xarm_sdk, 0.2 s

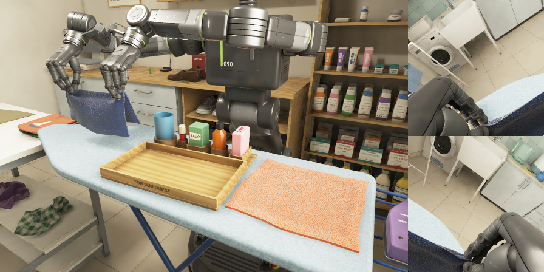R 479 -403 1059, 5 9 -99, 100 0 5, 0, tips 17 30 123, 23 44 124, 6 44 124, -10 43 56, -22 42 51. L 476 -211 1058, 5 -7 -100, -100 -2 -5, 0, tips 16 -29 124, 23 -44 123, 6 -42 123, -10 -43 56, -22 -42 51. Base. Camera 1017 378 1234, -81 -46 -37, -48 87 -2
right.set_servo_cartesian([479.3, -402.6, 1058.9, 177.2, -5.3, 90.3])
right.set_gripper_position(0)
right.move_thumb(16.8, 30.0, 123.4)
right.move_index(23.4, 44.2, 123.6)
right.move_middle(6.0, 43.6, 123.5)
right.move_ring(-10.0, 43.3, 55.8)
right.move_little(-21.9, 42.1, 51.0)
left.set_servo_cartesian([476.1, -211.5, 1058.1, -177.2, -4.3, -89.2])
left.set_gripper_position(0)
left.move_thumb(15.6, -28.9, 123.7)
left.move_index(22.9, -43.8, 123.5)
left.move_middle(5.6, -42.5, 123.1)
left.move_ring(-10.1, -43.3, 55.9)
left.move_little(-22.0, -41.9, 50.9)
base.move(0.0, 0.0, 0.0)

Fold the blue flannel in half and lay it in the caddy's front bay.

right.set_servo_cartesian([478.8, -392.2, 1058.3, 177.1, -5.0, 90.6])
right.move_thumb(19.6, 67.1, 106.3)
right.move_index(17.1, 30.0, 115.7)
right.move_middle(3.3, 29.0, 113.6)
right.move_ring(-10.1, 43.0, 55.6)
right.move_little(-21.4, 41.5, 51.3)
left.set_servo_cartesian([475.7, -201.0, 1058.8, -177.2, -4.2, -89.2])
left.move_thumb(19.8, -66.9, 105.9)
left.move_index(16.8, -29.0, 115.5)
left.move_middle(3.8, -29.7, 113.8)
left.move_ring(-10.0, -42.9, 55.8)
left.move_little(-21.3, -41.1, 51.6)
base.move(0.0, -0.1, 0.0)
